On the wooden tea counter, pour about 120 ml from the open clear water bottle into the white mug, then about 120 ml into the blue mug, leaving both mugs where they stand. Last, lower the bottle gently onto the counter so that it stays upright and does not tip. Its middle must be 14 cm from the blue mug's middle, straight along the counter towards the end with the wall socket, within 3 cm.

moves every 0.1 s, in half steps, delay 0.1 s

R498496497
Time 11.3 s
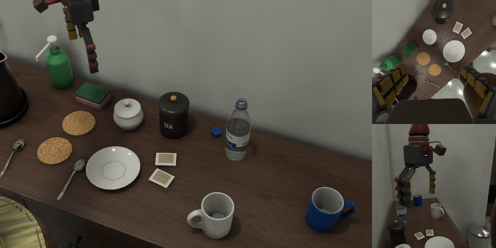C548 R444700488500600500539500408132e419575402

R502498496502500499500
R510502493506498498500
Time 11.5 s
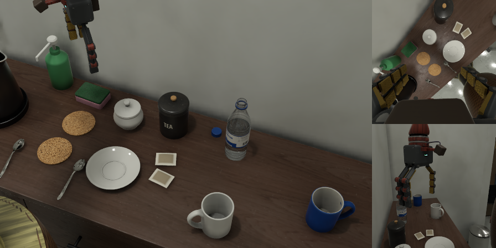C548 R444700489500600500539500408132e419575402

R523510487512494497500
R539516483519492492500
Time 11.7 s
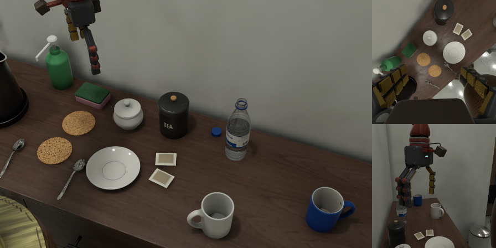C548 R446701488501600503540503409132e419575401

R558526475525492487500
R572532470530490484500
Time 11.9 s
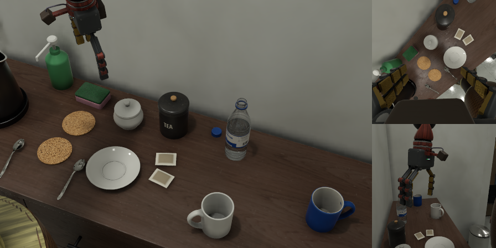C548 R451703486504599511543508410132e419574398

R580536465532490480500
R588538462532492476500
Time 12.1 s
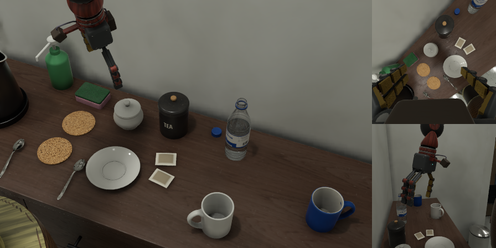C548 R459707483509597522547516413132e421574394

R591540459528494474500
R593540458526496470500
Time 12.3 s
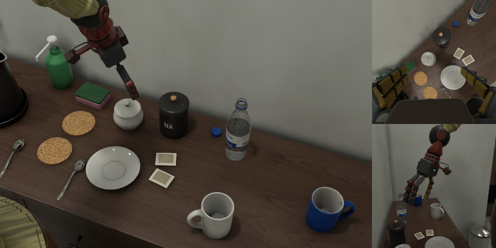C548 R469712479516593533551521417132e422575390

R593540458523498470500
R593540458522498468500e540530509
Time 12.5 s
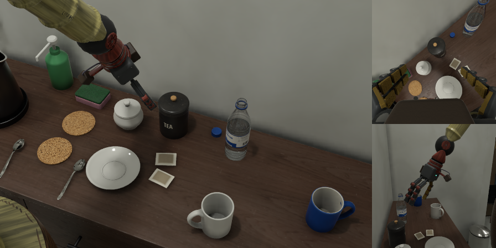C548 R479716476525587542555523419132e425576388

R598542455519498468500e549538515
R604542450517500464500
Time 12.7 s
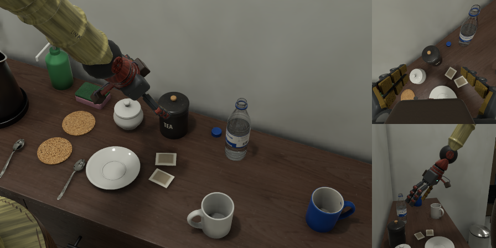C548 R488721472534581548558523422132e429579389

R598544455516500463500
R595544462514502461500
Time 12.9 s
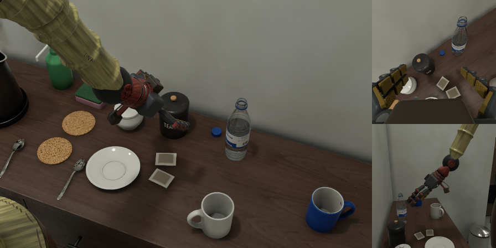C548 R499726467543573553561520423132e434584390

R591546467512502460500
R586548473509500460500
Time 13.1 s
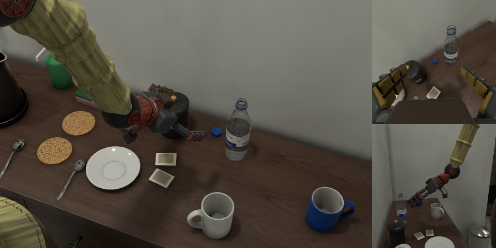C548 R509731464552564556563516424132e441590392

R574546481508500463500
R560544488506500467500
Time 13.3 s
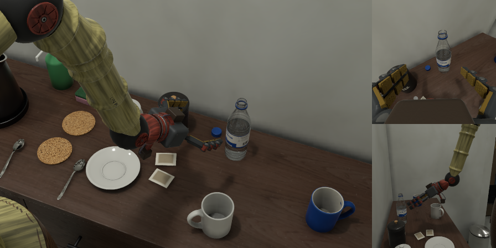C548 R518736462560555559565509425132e448599394

R543534495504500473500
R524524500503500483500
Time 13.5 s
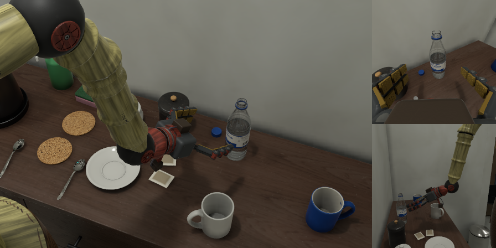C548 R525741461565547560566503425132e453608397

R511512502502500492500
hold
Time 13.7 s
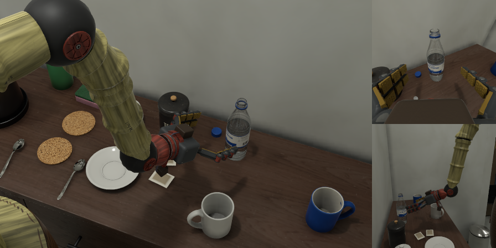C548 R527744462567543560566501425132e456614398

hold
hold
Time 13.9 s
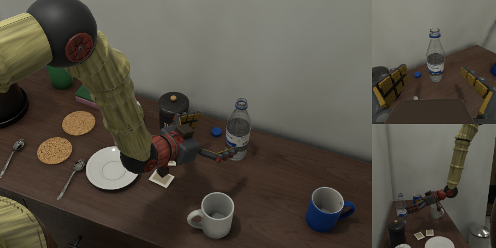C548 R527744462568543560566500425132e457615399

hold
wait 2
R499494498
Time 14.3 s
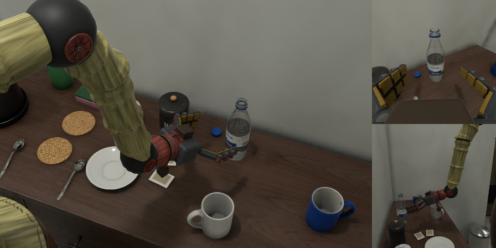C548 R527744462568543560566500425132e457615399

hold
R499494496
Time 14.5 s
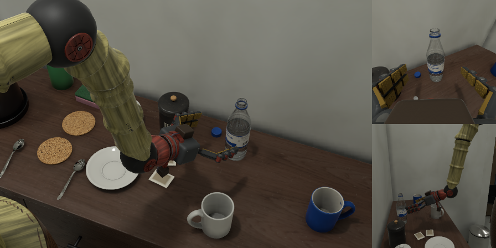C548 R527744462568543560566500425132e457615399

hold
hold
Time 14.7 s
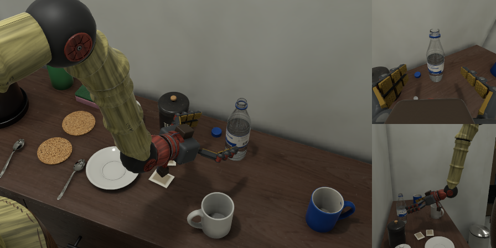C548 R527744462568543560566500425132e457615399

R519512514502500499460
R540530531502500499460
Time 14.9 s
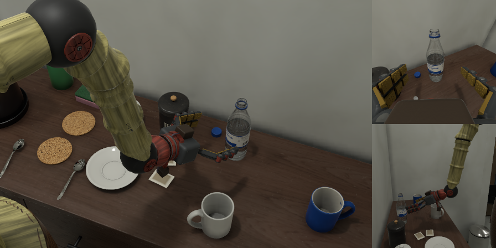C548 R527744462568543560566500425132e457615399

R555546542500500500460
R558548545
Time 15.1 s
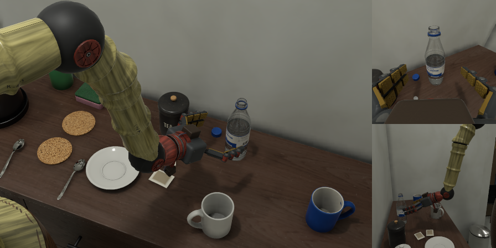C548 R533748466568542560566500425131e460619401

R548542538500500500460
R534528528500500500460
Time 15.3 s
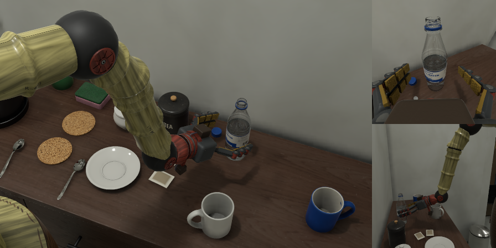C548 R540754472568542560566500425118e463626404

R520516515500498500460
R511506509500498500460
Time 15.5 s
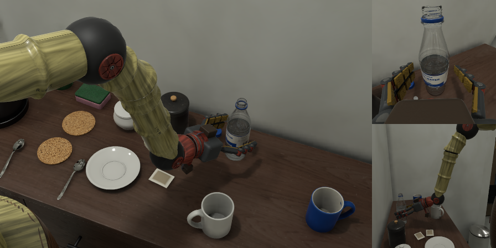C548 R543757475568542560566500425100e466630406

R504502502500500500460
R500498500500500500467
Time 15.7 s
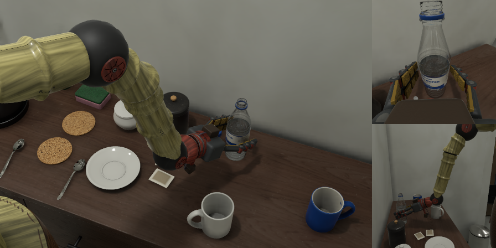C548 R544758475568542561567500426081e467632407

hold
R499496498
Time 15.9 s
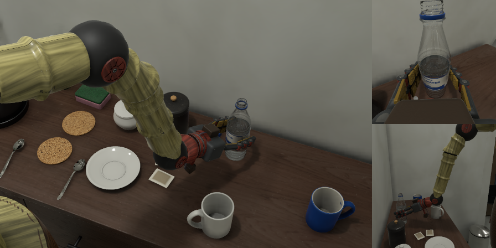C548 R544758476568542560567500425064e467633407

hold
hold
